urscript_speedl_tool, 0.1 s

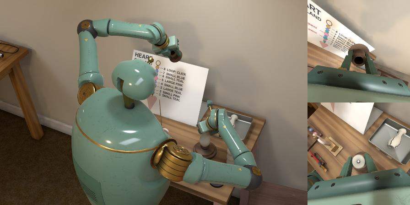R 133 1423 1376, -23 82 53, 92 0 40, 36. L 13 1191 1638, 39 84 38, 92 -34 -18, 35. Base. Camera 2290, -5 67 74, 100 7 0

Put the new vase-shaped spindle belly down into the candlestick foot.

speedl(in_tool([-0.001, 0.005, 0.005, 0.00, 0.00, 0.00]), a=5) # right
rq_move(88) # right
speedl(in_tool([0.000, 0.000, 0.000, 0.00, 0.00, 0.00]), a=5) # left
rq_move(254) # left
set_base([0.000, 0.000, 0.00])
